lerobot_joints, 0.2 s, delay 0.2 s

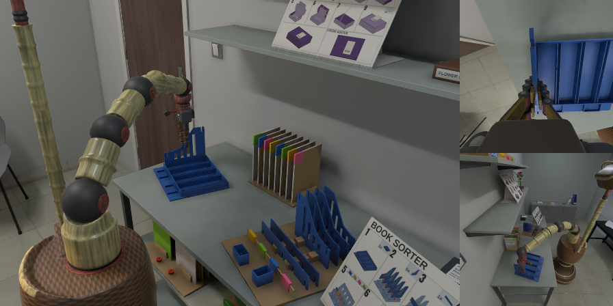R joints -49 52 11 46 0 70 53, 559 608 113, 0 1 -100, -6 -100 -1, 3. Torso joints 119. Base. Camera -27 -1064 917, 40 81 -44, 90 -44 -1
{"j1.pos": -48.9, "j2.pos": 51.7, "j3.pos": 11.2, "j4.pos": 46.4, "j5.pos": 0.3, "j6.pos": 69.9, "j7.pos": 52.5, "grip.pos": 2, "t1.pos": 119.4, "forward.pos": 0.0, "left.pos": 0.0, "turn_left.pos": 0.0}

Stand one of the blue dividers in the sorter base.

{"j1.pos": -48.9, "j2.pos": 51.3, "j3.pos": 11.5, "j4.pos": 47.0, "j5.pos": 0.3, "j6.pos": 69.6, "j7.pos": 52.5, "grip.pos": 14, "t1.pos": 119.5, "forward.pos": 0.0, "left.pos": -0.1, "turn_left.pos": 0.0}
